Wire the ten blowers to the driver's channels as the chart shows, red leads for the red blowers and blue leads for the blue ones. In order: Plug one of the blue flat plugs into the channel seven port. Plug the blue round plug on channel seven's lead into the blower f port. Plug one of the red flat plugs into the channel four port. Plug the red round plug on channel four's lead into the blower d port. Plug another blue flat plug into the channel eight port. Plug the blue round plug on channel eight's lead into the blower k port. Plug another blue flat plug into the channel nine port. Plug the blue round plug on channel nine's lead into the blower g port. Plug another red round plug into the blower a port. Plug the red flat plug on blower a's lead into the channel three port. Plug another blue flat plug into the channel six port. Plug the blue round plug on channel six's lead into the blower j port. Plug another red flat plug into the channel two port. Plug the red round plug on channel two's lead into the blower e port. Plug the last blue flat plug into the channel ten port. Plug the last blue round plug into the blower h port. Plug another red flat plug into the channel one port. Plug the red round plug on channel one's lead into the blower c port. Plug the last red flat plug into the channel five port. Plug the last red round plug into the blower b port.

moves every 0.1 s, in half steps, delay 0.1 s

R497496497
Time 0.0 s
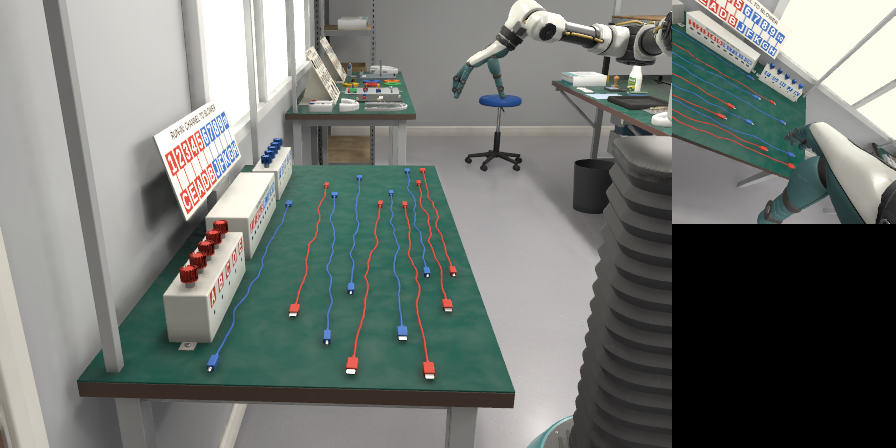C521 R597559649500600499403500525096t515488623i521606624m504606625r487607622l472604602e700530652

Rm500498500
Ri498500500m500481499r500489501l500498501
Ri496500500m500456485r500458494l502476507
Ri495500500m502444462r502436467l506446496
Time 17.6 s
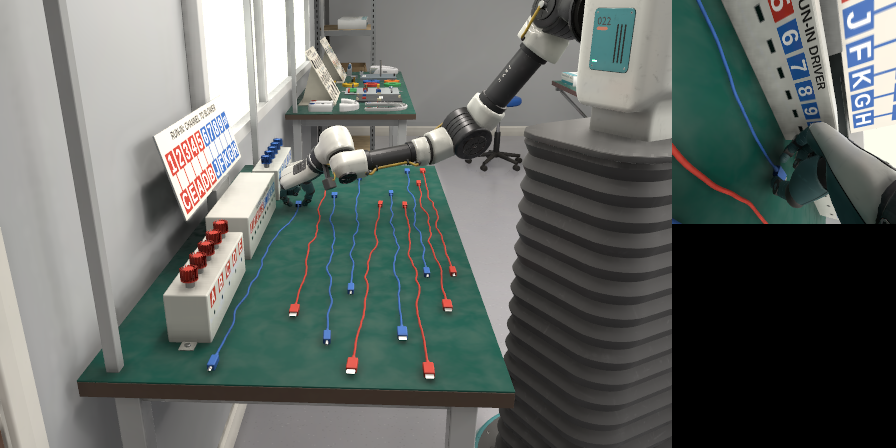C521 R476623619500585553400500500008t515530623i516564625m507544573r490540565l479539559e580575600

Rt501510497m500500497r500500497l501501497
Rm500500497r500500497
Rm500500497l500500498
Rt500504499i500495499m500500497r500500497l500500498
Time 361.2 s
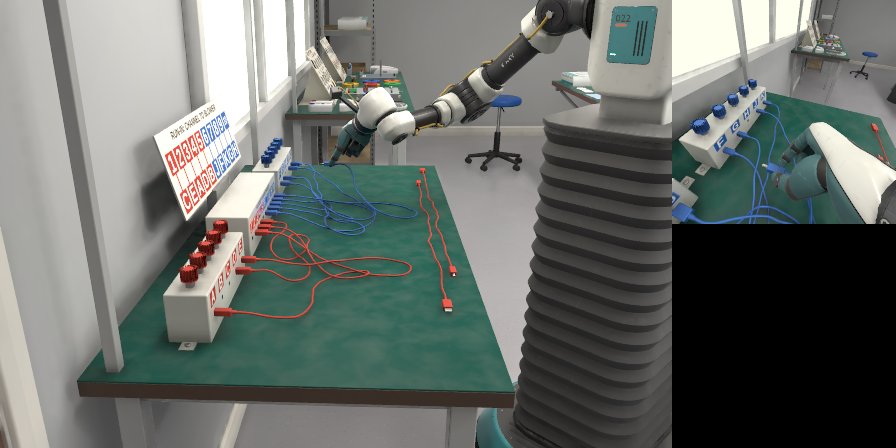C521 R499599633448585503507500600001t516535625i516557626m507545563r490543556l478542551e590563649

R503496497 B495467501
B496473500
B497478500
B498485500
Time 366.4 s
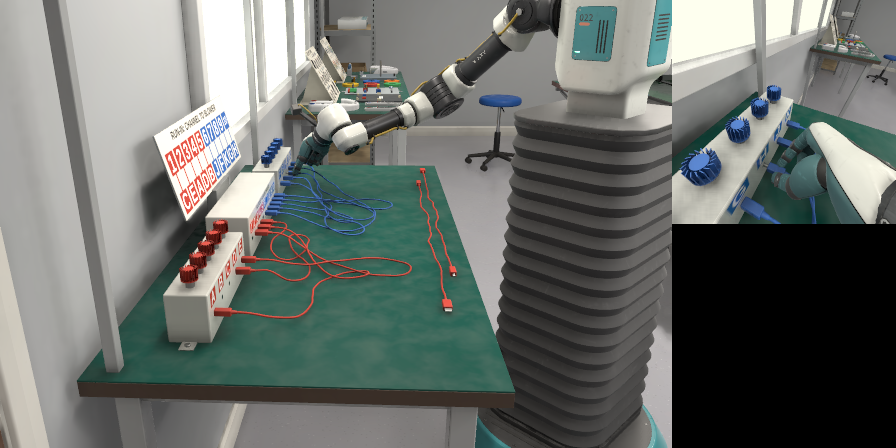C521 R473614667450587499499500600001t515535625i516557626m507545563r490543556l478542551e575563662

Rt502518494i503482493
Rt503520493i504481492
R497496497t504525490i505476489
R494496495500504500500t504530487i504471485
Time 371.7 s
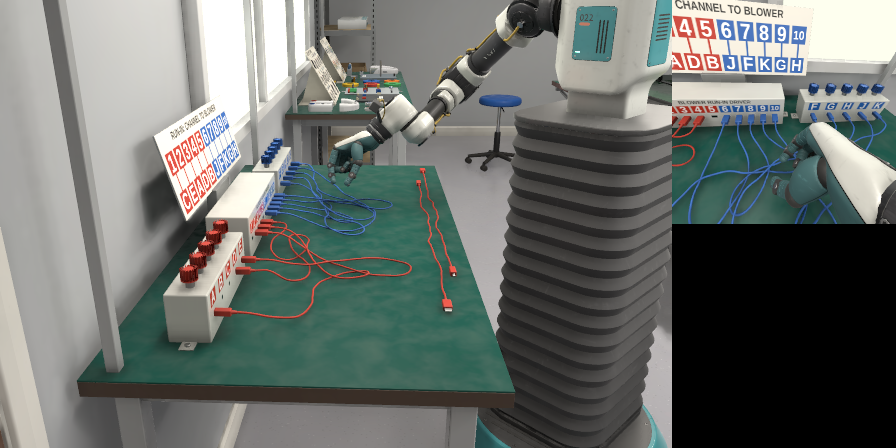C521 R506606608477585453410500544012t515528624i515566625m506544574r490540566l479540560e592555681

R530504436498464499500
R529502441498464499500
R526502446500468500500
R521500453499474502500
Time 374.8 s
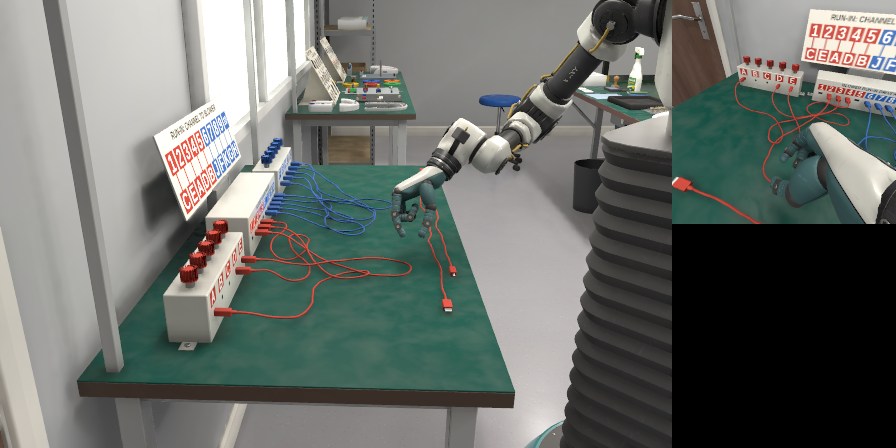C521 R540607520496585447400500507012t515528624i515566625m506544574r490540566l479540560e623568603

B517543500
B514535500
B511527500
B507518500
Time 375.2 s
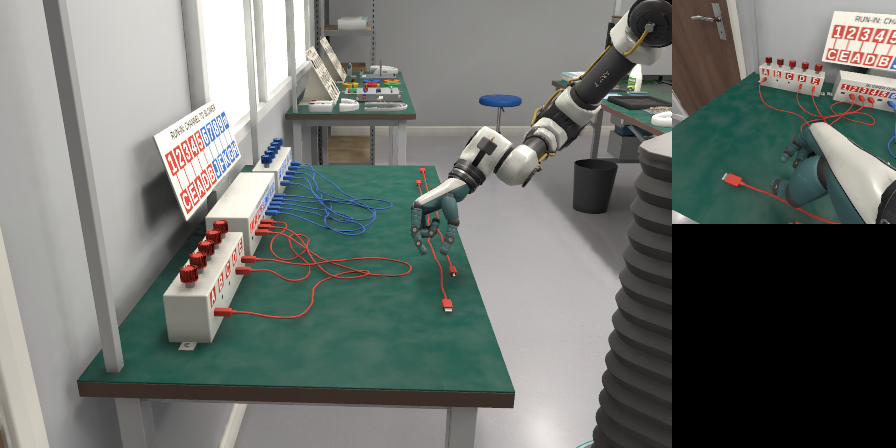C521 R546607501496585447400500507012t515528624i515566625m506544574r490540566l479540560e630567584

B503509500
hold
hold
hold
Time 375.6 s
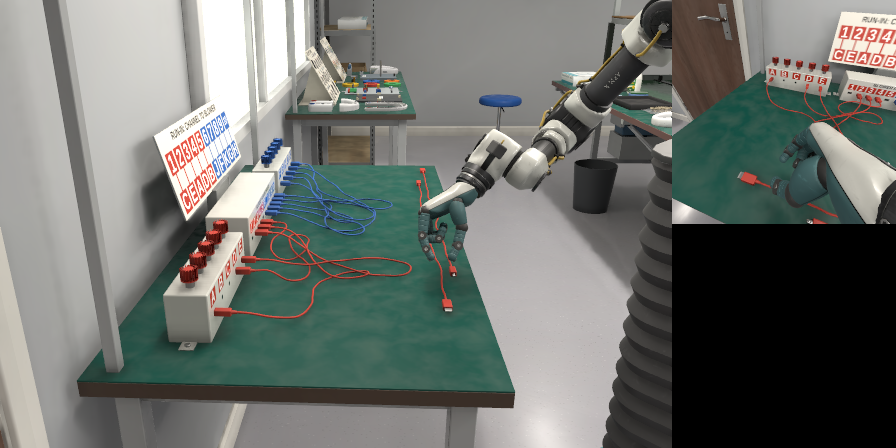C521 R548607496496585447400500507012t515528624i515566625m506544574r490540566l479540560e631567579

hold
hold
hold
hold
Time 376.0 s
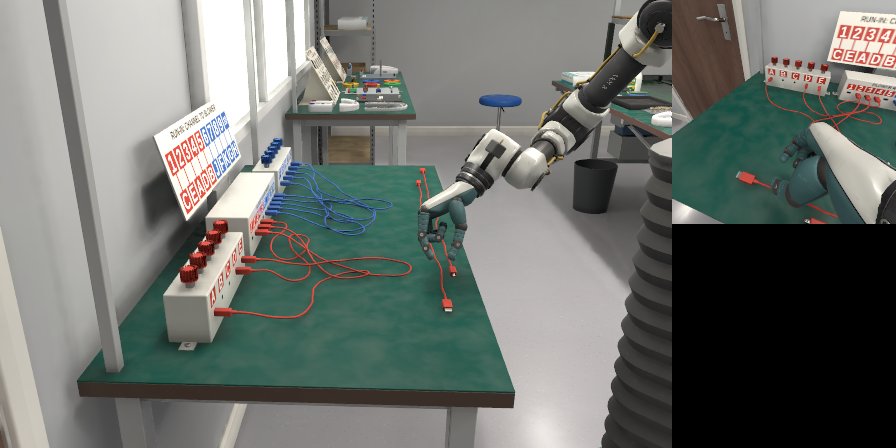C521 R548607496496585447400500507012t515528624i515566625m506544574r490540566l479540560e632568578

hold
R500504484
R501512467
R504520451
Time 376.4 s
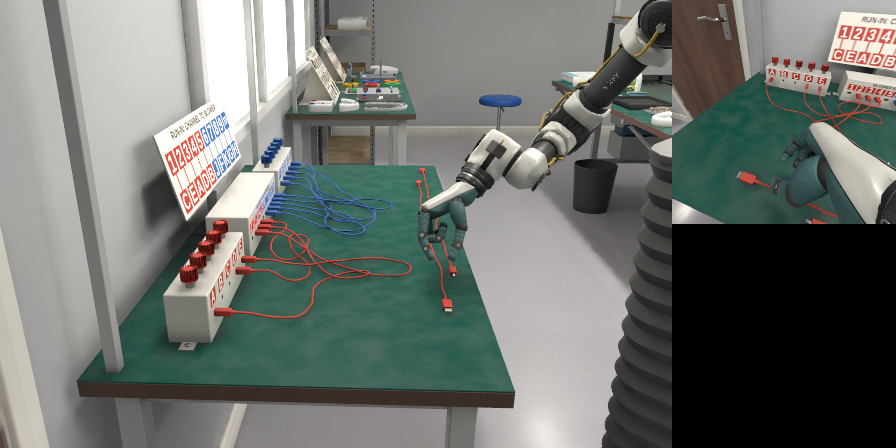C521 R548608495496585447400500507012t515528624i515566625m506544574r490540566l479540560e632569577

R504526446
R504536451
R502544463
R502544478
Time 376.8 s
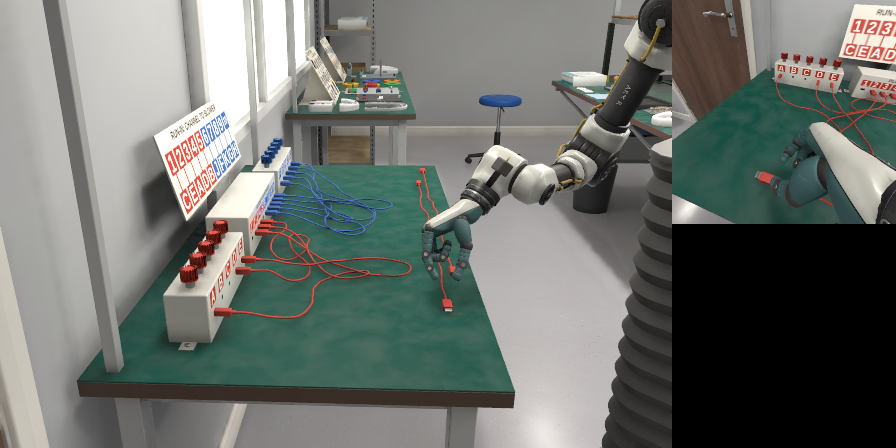C521 R549614485496585447400500507012t515528624i515566625m506544574r490540566l479540560e639582559

R501534490
R500524497500498500500
R501514498
R501506498
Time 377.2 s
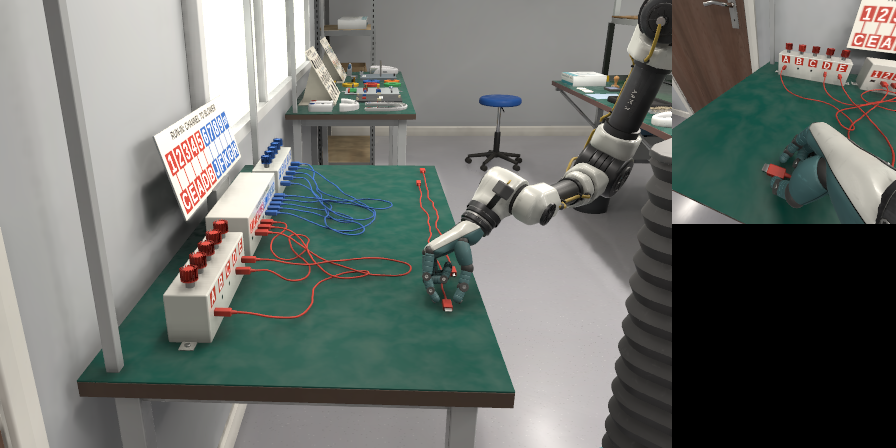C521 R549622482497585447400500506012t515528624i515566625m506544574r490540566l479540560e642585552

R501500498
hold
hold
Rt499504500i500496500
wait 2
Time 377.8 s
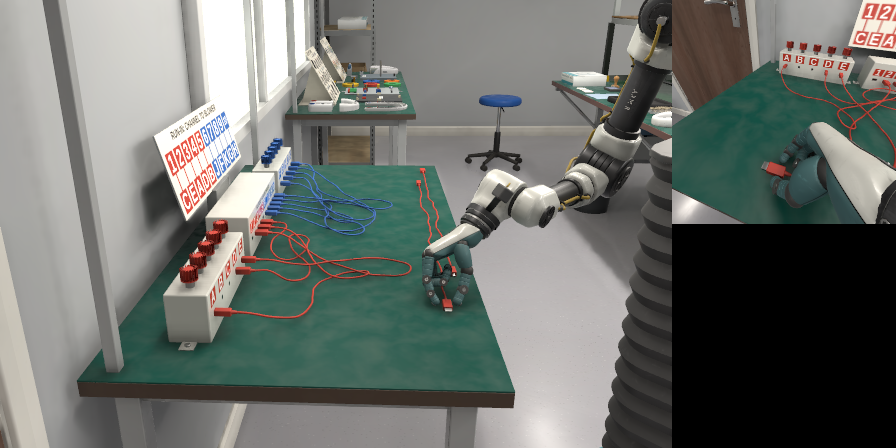C521 R549623482497585447400500506011t516528624i515565625m506544574r490540566l479540560e642585552

Rt499505500i500496500
Ri500496500
Rt499505500i500496500
Rt499506499i500495500
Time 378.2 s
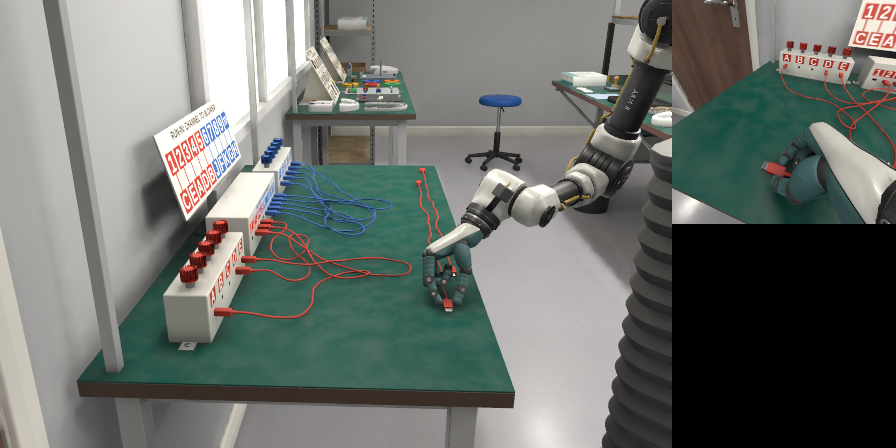C521 R549623482497584447400500506006t516530625i516560625m506544574r490540566l479540560e642585552

Rt499505499i500498500
Rt500510497i501493497m500500498r500500499l500500499
Rt500515495i502488495m500500497r500500497l500500497
Rt500516495i502487495m500500497
Ri502487495m500500497r500500497
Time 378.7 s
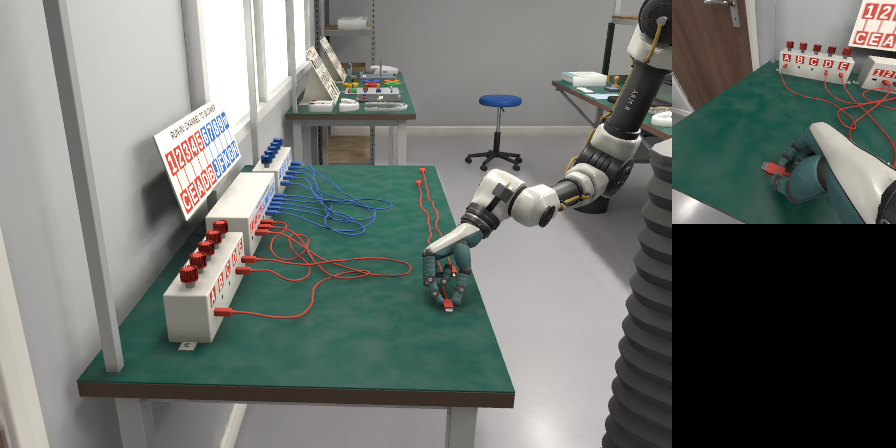C521 R549623482497584447400500506004t516532625i516558625m507544573r490540565l479540558e642585552

Rm500500497r500500497l501500498
Rm500500497l501501498
Rm500500497r500500497l501501498
R501494498t501522492i503481492m500500497r500500497l500500498
R501486498t502524491i504480492m500500497l500500498
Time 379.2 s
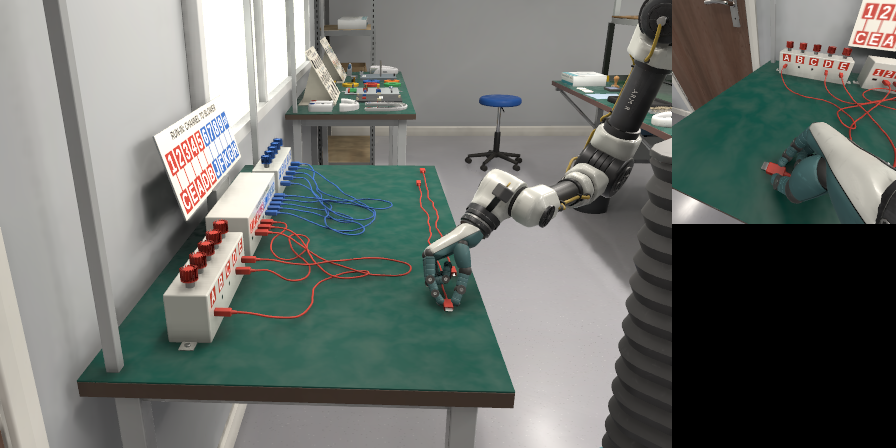C521 R549623482497585447400500506004t516532625i516558625m507544568r491540560l479540554e642585552

R498470499502502501500t502520493i503482493m500500497r500501498l500500498
R498452499t501513496i501489496m500500497r499501498l500501498
R496438502500508500500t502509497i498490496
R490434512500520500500m500501498r499501499
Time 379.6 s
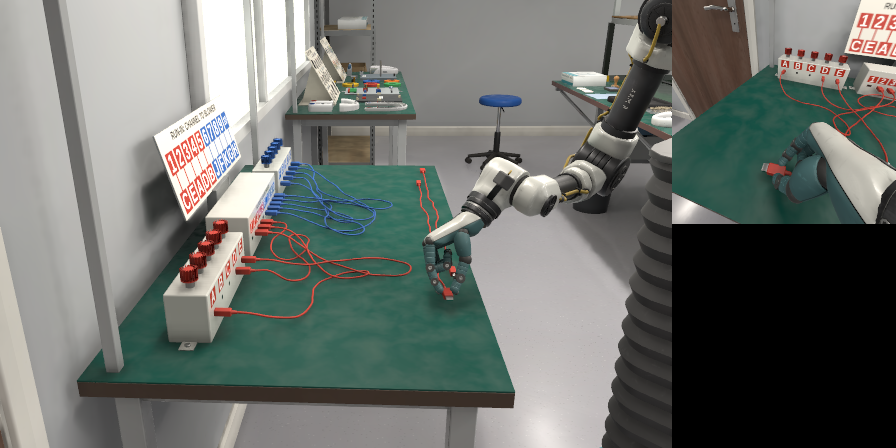C521 R549616483496585447400500508003t514533624i516559625m507544564r490541557l479541552e641584554

R483442520500530500500t503510497l500501499
R482458521500536500500t503512497i502489497r500502499
R479472522500538500500t502515496i502487496
R479482522502538501500t502512497i502489497
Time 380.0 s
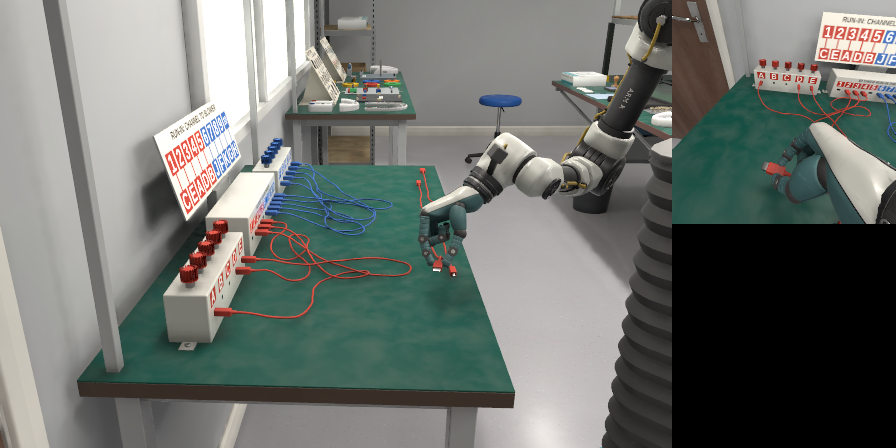C521 R545605487484585449405500530004t516533624i516559625m507545563r490542556l478542551e638584554

R479488522502536501500t501510497i502490496
R481490523500536500500i502489496
R479492522500538500500
R479492522503538500500
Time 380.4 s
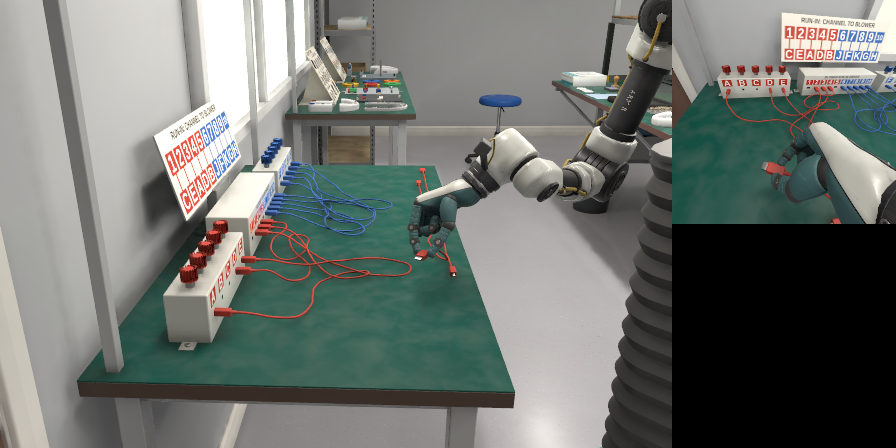C521 R540603493471585455416500555004t516533624i516559625m507545562r490543556l478542551e637585548

R479490522503538500500
R479490522500538500500
R479492522500536500500
R479492522500536500500
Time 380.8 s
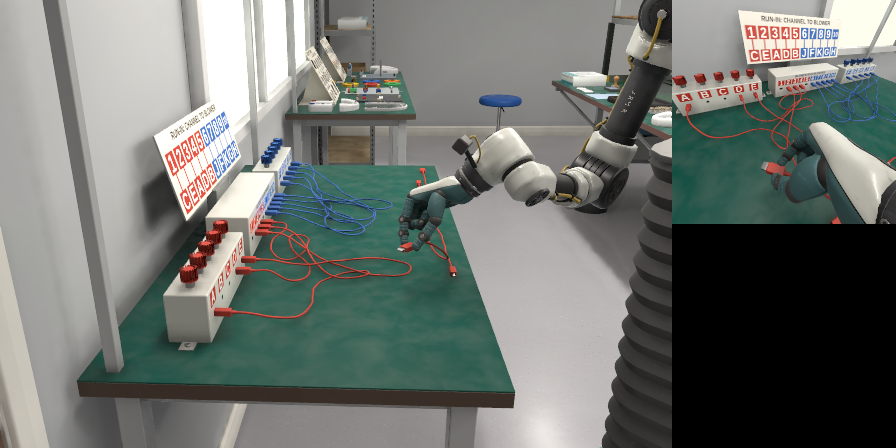C521 R534602498460585466435500576004t516533624i516559625m507545562r490543556l478542551e634586540

R479490522502538501500
R479490522503538500500
R479490522501538498500
R478490520500536500500
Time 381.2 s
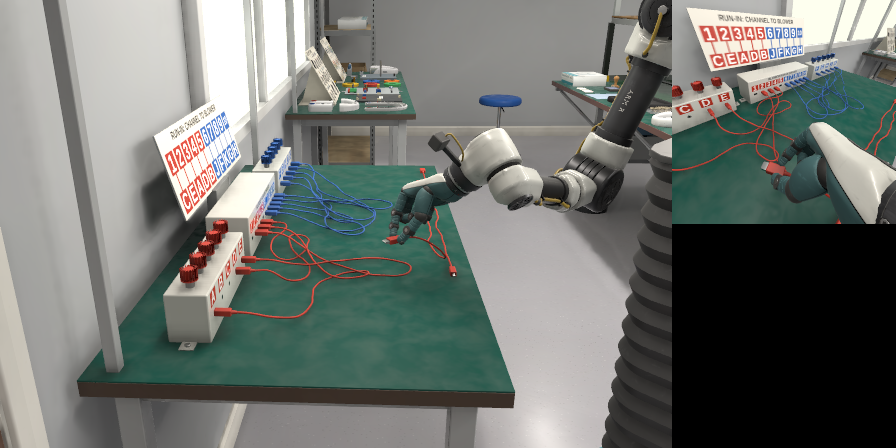C521 R529601504452585478458500591004t516533624i516559625m507545562r490543556l478542551e628586533

R476490522502536501500
R478490523500538500500
R479490522500538500500
R481490520500534500500
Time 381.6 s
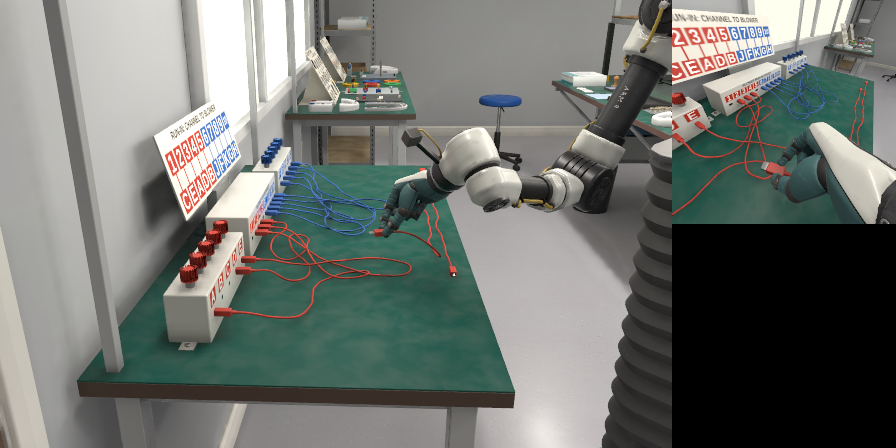C521 R524599509448585492484500599004t516533624i516559625m507545562r490543556l478542551e620583527

R483492517500530500500
R486492514501524498500
R492494509501516498500
hold
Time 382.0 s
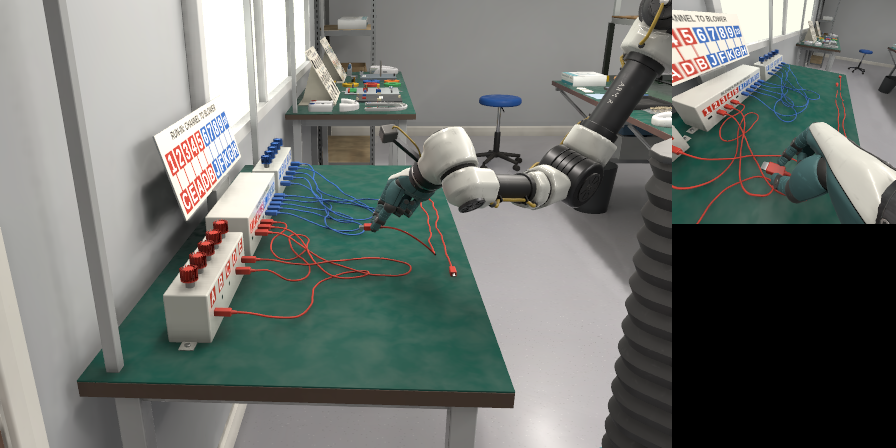C521 R520598513448586503505500600004t516533624i516559625m507545562r490543556l478542551e613579522

R502496501
hold
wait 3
R503494500
hold
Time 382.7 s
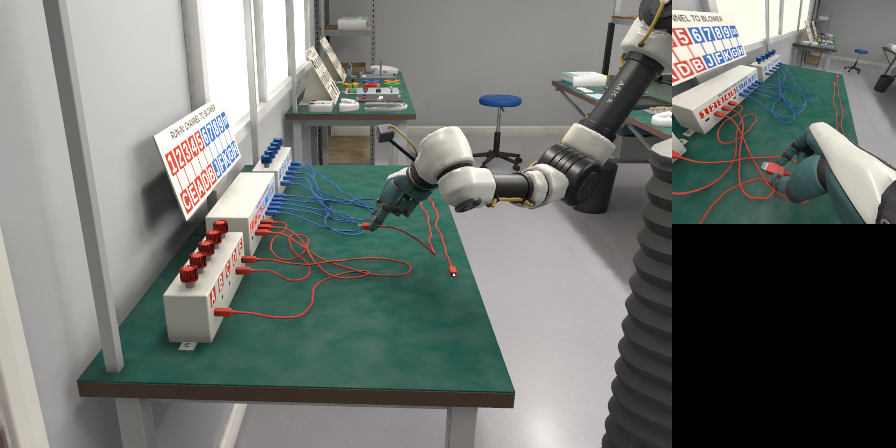C521 R520598513448586504506499600004t516533624i516559625m507545562r490543556l478542551e612579521

hold
hold
B502497500
B509488500
B518476501
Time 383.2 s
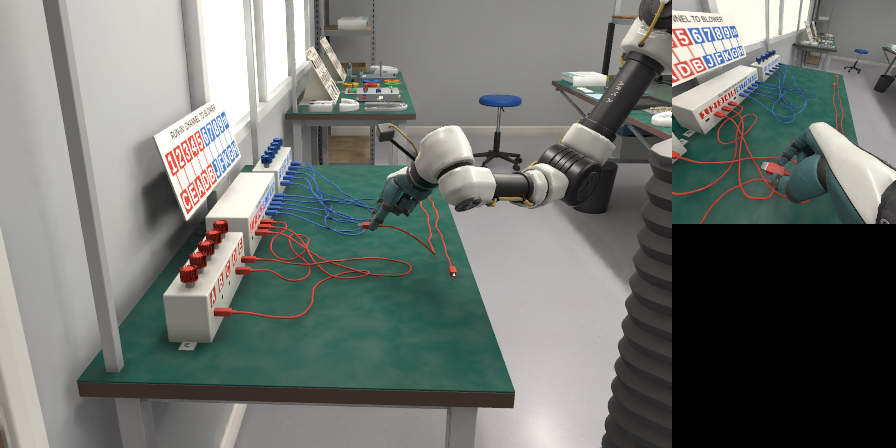C521 R520598513448586504506499600004t516533624i516559625m507545562r490543556l478542551e611579521

B527465501
B532457501
B534454501
B533456501
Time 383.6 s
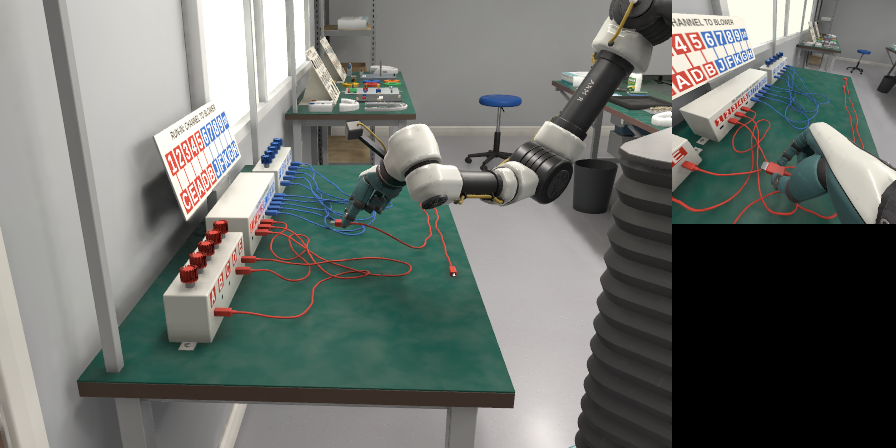C521 R503598517448585504506499600004t516533624i516559625m507545562r490543556l478542551e594578525

B529462501
B521472501
B512484501
hold
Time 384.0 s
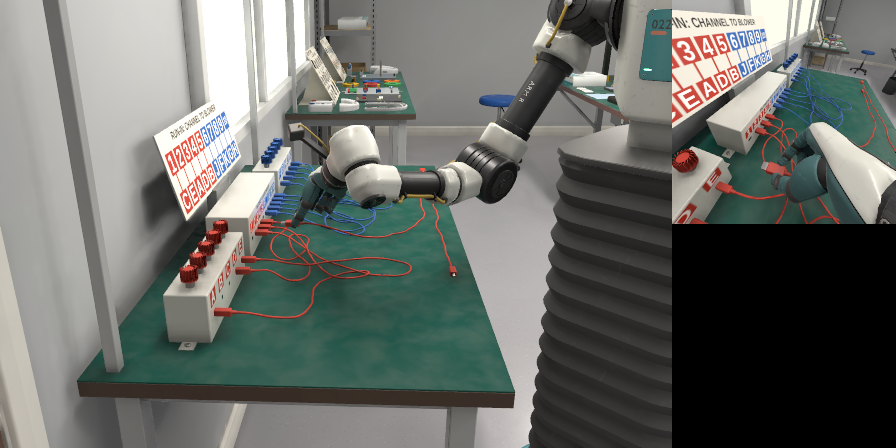C521 R481599521449586503505499600004t516533624i516559625m507545562r490543556l478542551e575579529

R511490499500500503500
hold
hold
hold
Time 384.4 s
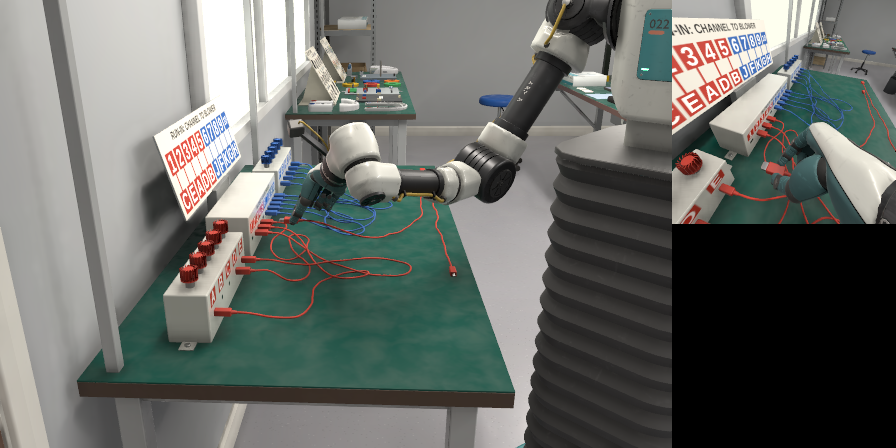C521 R482597520447585503505499600004t516533624i516559625m507545562r490543556l478542551e574579529

hold
R500498500
hold
hold
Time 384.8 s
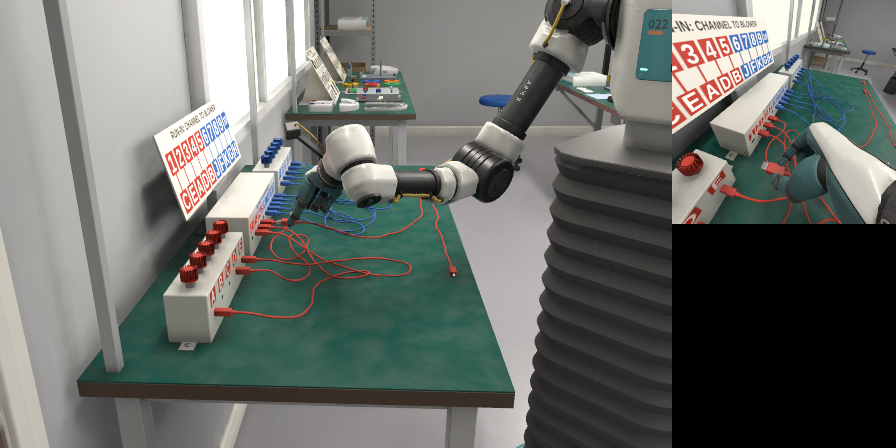C521 R481598521448585503505499600004t516533624i516559625m507545562r490543556l478542551e573579529

R498500514
R490508534501502498500
R483516551503504497500
R478524560503504497500
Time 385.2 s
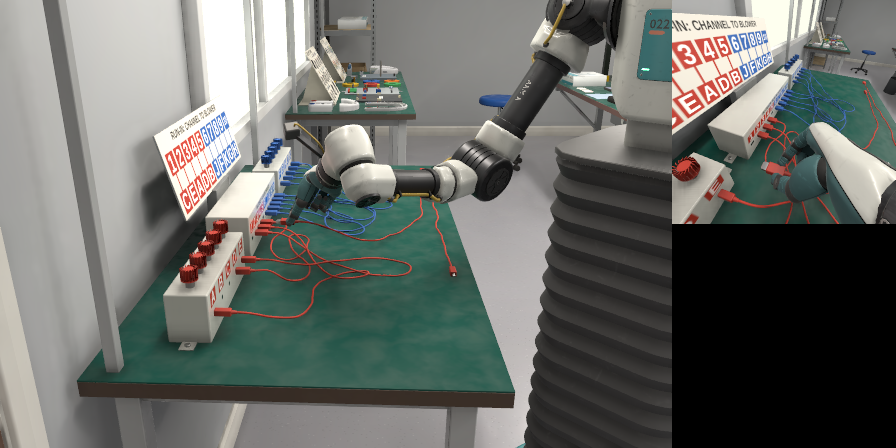C521 R480599524448585504506499600004t516533624i516559625m507545562r490543556l478542551e572578532

R472532562504504498500
R468536560504504498500
R468538541t502512497i501488496
R471536523t502514496i502486495
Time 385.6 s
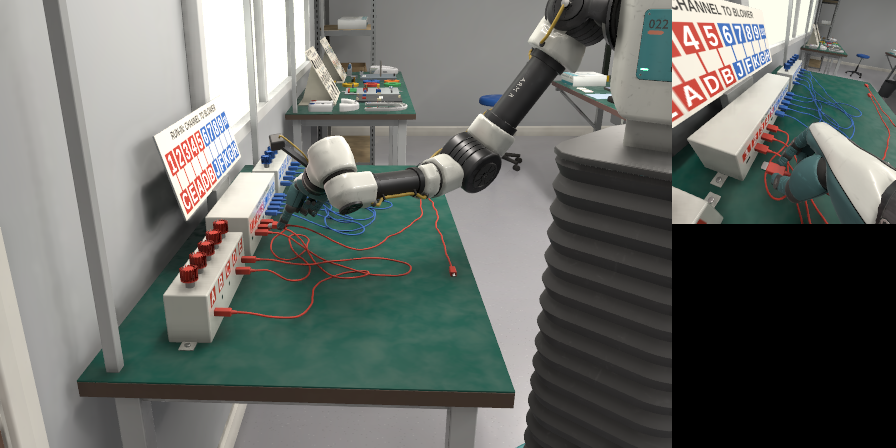C521 R474606537450586508509496600004t516533624i516559625m507545562r490543556l478542551e569576539

R478528508t502516495i502484494
R487518503t502518494i503482493
R496506499500500500500t502516495i503484494
Rt501510497i502490497
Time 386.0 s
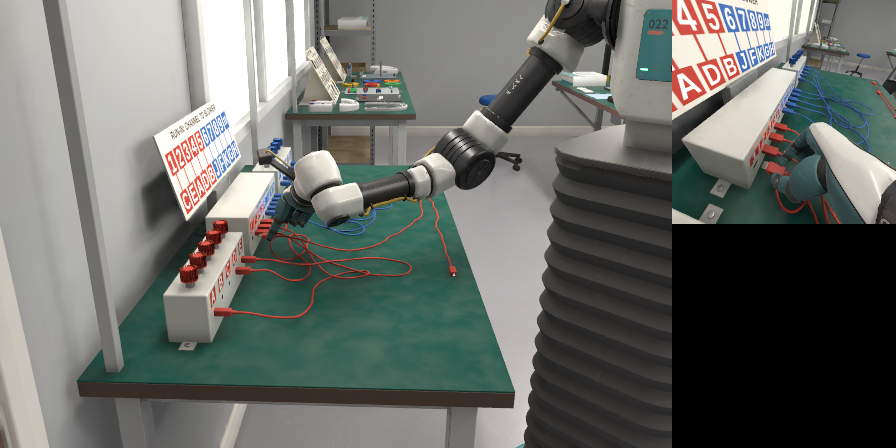C521 R468613540450586508509496600004t516533624i516558625m507545562r490543556l478542551e566574537

hold
R503496500
Ri501489496
R500498500500496500500
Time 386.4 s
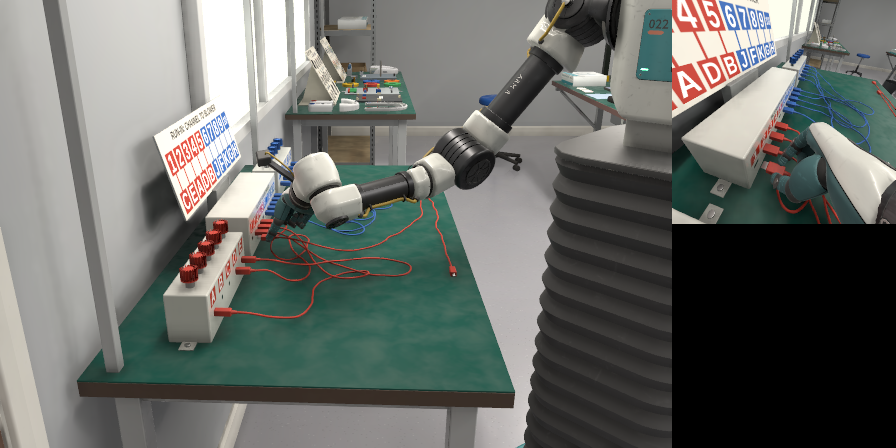C521 R468614540451587508509496599004t517533624i516559625m507545562r490543556l478542551e566574537

R497498500503494500500
R496498502
R494498501500498500500
R492496501
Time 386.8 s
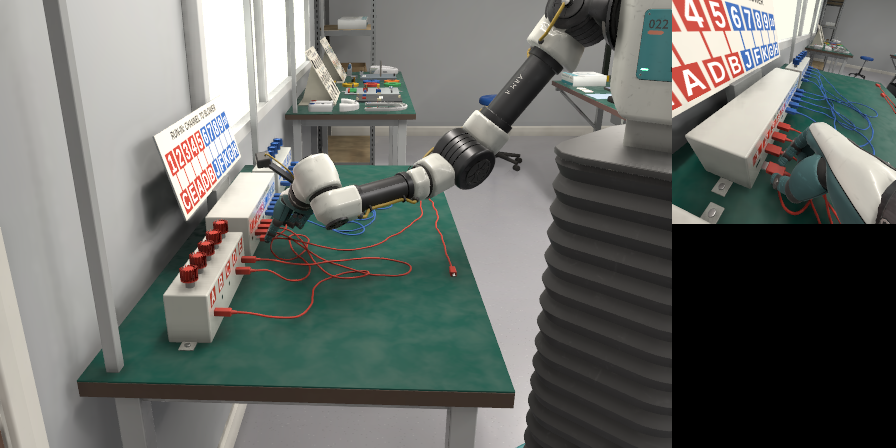C521 R467614540451587508507495600004t517533625i516559625m507545562r490543556l478542551e566574537

R490494499
R490494499499504502500
R493496499496508502500
Rt501512497i502489496
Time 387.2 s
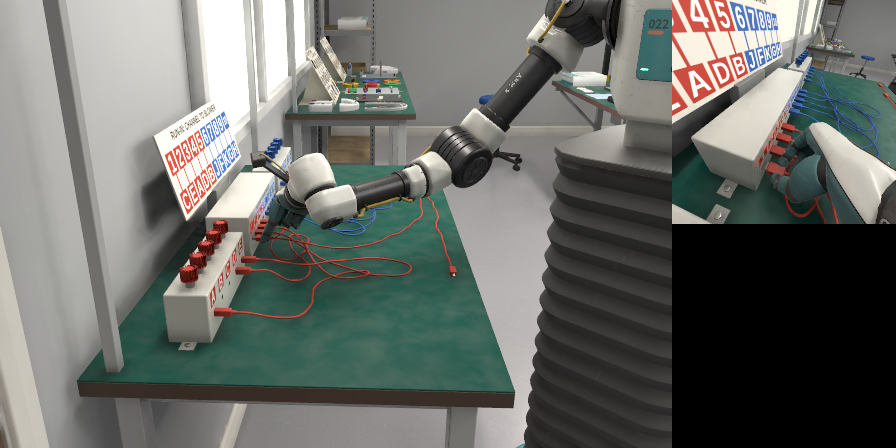C521 R465614540451587507507496600004t516533625i516559625m507545562r490543556l478542551e564573536

Rt502514496i502486495
Rt503516495i503484494
Rt503518494i503482493
R498496499t504524491i505477490
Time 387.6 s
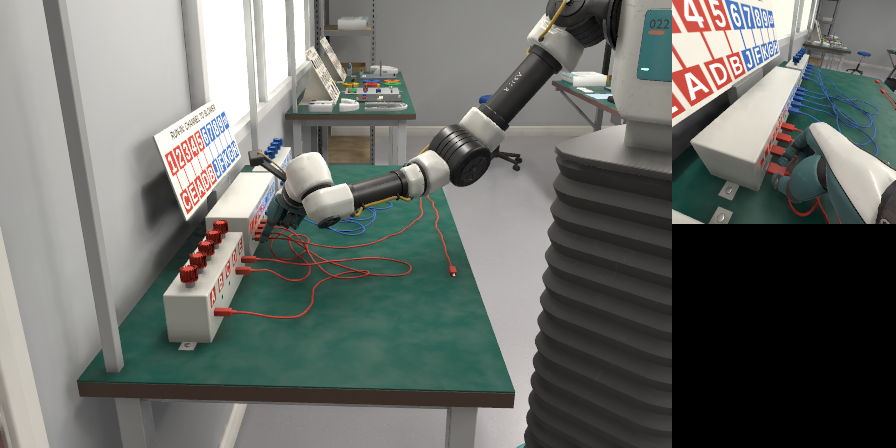C521 R464614540450587507510497599004t515533624i516559625m507545562r490543556l478542551e563572535

R496498499497502500500t505530487i506470485
R493498499494504501500t505531486
R488496498494508501500i506469484
R487496497497512500500
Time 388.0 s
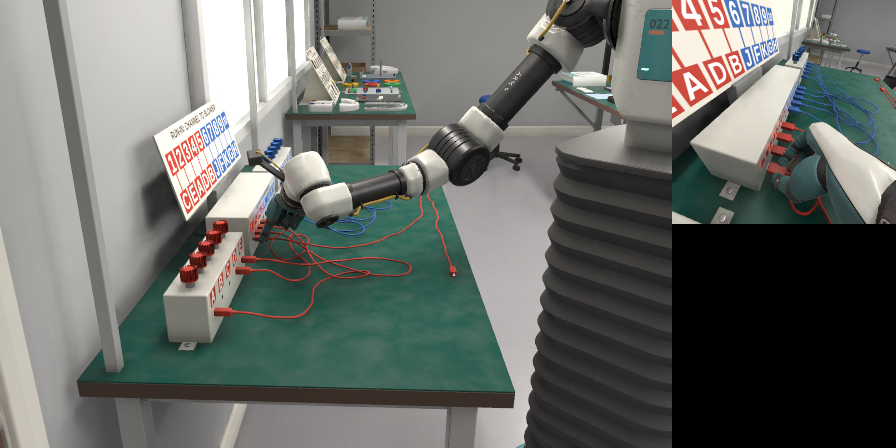C521 R464614540451587506511499599003t515534624i516558625m507545562r490543556l478542551e562571534

R487496494499512502500
R485498493499510502500
R488496495499504502500
R491496498499496502500t508528488i506469484
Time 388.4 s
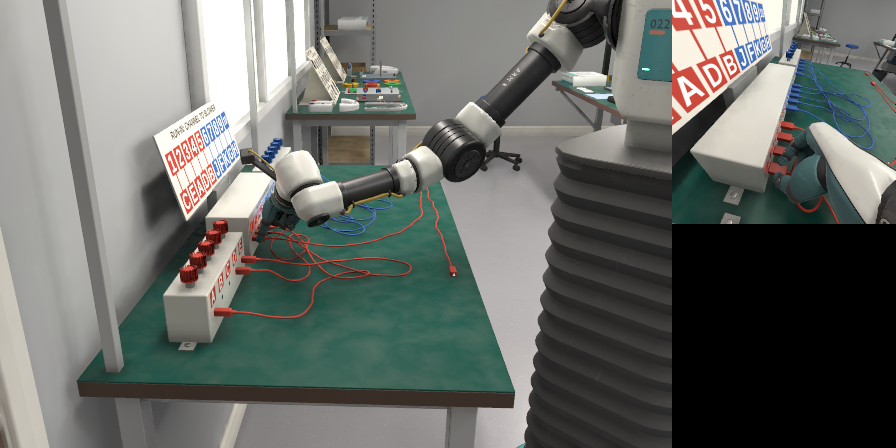C521 R462614540452587509520500598002t513535624i516559625m507545562r490543556l478542551e558568530

hold
R493496496502496501500
hold
hold
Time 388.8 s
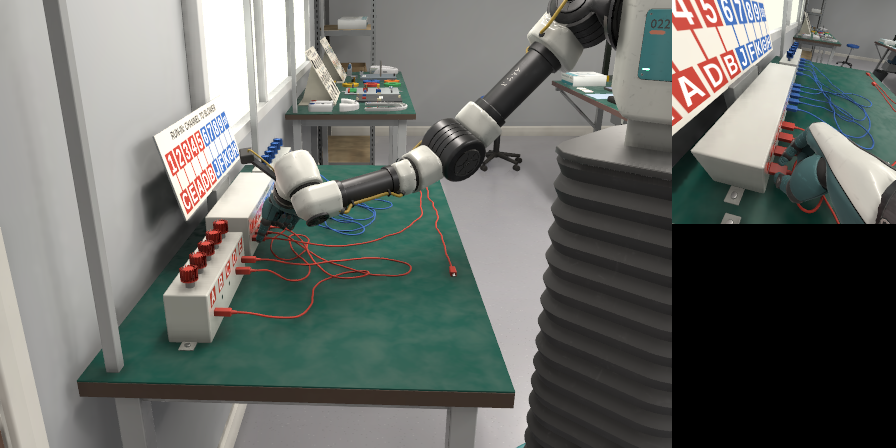C521 R462614540452587509518500598002t513535624i516559625m507545562r490543556l478542551e558568530

R500496497t509525489i506472486
R504496498500500500500t507517494i504480492
R504496498t502506498i501493498
Rt498500500i499501500
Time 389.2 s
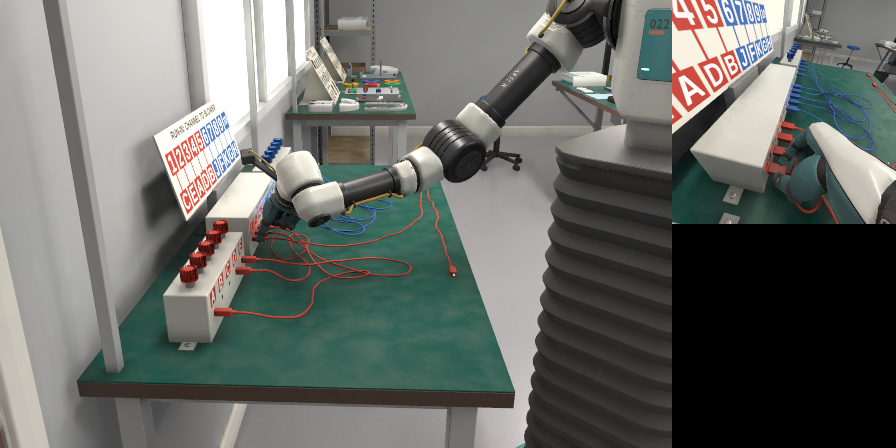C521 R463614540452587509518500598002t514534624i516559625m507545562r490543556l478542551e559569531

R501496498t498497500i499503500
Rt499496500i499504500
hold
hold
